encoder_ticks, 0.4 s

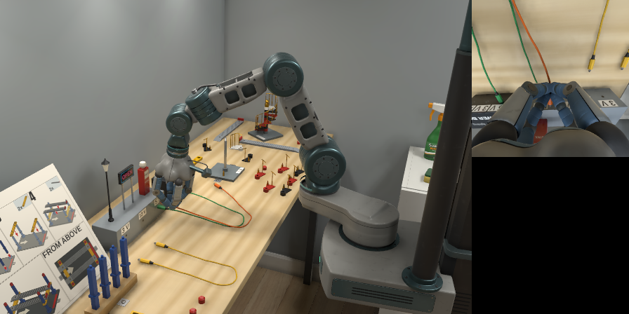R joints 29 -45 20 103 7 50 -22, 611 9 84, 14 -4 -99, 83 55 10, 3, tips 0 -9 160, 9 0 160, 0 13 156, -14 0 157. Torso joints 522. Base. Camera 145 1154 780, 22 -89 -41, -97 -25 2
2374,1538,2270,3226,2122,2611,1794,3,0,-9,160,9,0,160,0,13,156,-14,0,157,522,0,0,2048

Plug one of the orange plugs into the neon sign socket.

2314,1577,2375,3138,2077,2643,1812,0,0,20,140,-30,0,129,0,-18,134,18,0,134,522,0,0,2048
